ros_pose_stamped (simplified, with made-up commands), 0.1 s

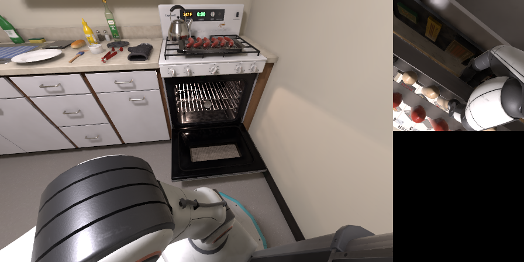R -91 695 894, -74 52 43, -35 26 -90, 32, tips 26 67 172, 30 120 178, 5 121 179, -18 116 173, -39 108 155. Base. Head -40 46. Camera 1 107 1253, 53 -45 -72, -64 -77 0
pose: {position: {x: -0.0914, y: 0.6953, z: 0.8941}, orientation: {x: -0.471, y: -0.245, z: 0.388, w: 0.753}}
gripper: {position: 0.0323}
thumb: {thumb_x: 0.0265, thumb_y: 0.0667, thumb_z: 0.1716}
index: {index_x: 0.0297, index_y: 0.1199, index_z: 0.1777}
middle: {middle_x: 0.0054, middle_y: 0.1207, middle_z: 0.1788}
ring: {ring_x: -0.0182, ring_y: 0.1161, ring_z: 0.1728}
little: {little_x: -0.0391, little_y: 0.1080, little_z: 0.1549}
base: {forward: 0.0000, left: 0.0000, turn_left: 0.000}
head: {pan: -0.698, tilt: 0.799}

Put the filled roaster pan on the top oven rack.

pose: {position: {x: -0.0925, y: 0.6956, z: 0.8937}, orientation: {x: -0.484, y: -0.246, z: 0.387, w: 0.746}}
gripper: {position: 0.0316}
thumb: {thumb_x: 0.0263, thumb_y: 0.0663, thumb_z: 0.1709}
index: {index_x: 0.0297, index_y: 0.1190, index_z: 0.1777}
middle: {middle_x: 0.0054, middle_y: 0.1199, middle_z: 0.1788}
ring: {ring_x: -0.0182, ring_y: 0.1151, ring_z: 0.1728}
little: {little_x: -0.0392, little_y: 0.1078, little_z: 0.1549}
base: {forward: -0.0001, left: 0.0001, turn_left: 0.000}
